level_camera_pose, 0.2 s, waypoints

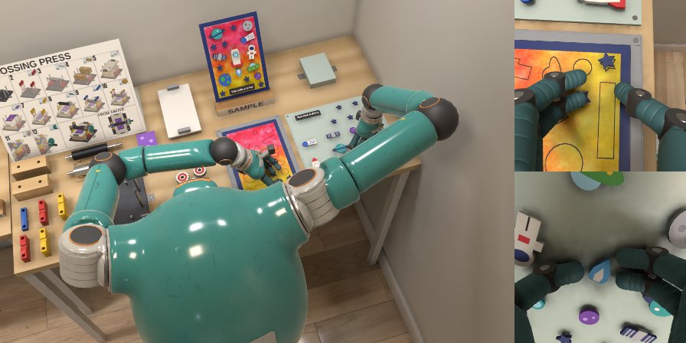R 269 1382 939, 0 100 1, -70 1 -71, 26, tips 0 -22 129, 12 21 130, -12 21 130. L -4 1346 817, 57 81 16, 27 1 -96, 26, tips 0 22 145, 12 -21 146, -12 -21 145. Base. Camera 1381, -4 85 53, 100 4 0
R567846485500600501430501429026t500500500i500500500m500500500 L499836454557581516527501404026t500500500i500500500m500500500 B500500500

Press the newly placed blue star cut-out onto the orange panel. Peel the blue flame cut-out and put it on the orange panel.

R567847485501600501430501429028i500501502m500502502 L499838454556581516527500404027i500499500m500499503
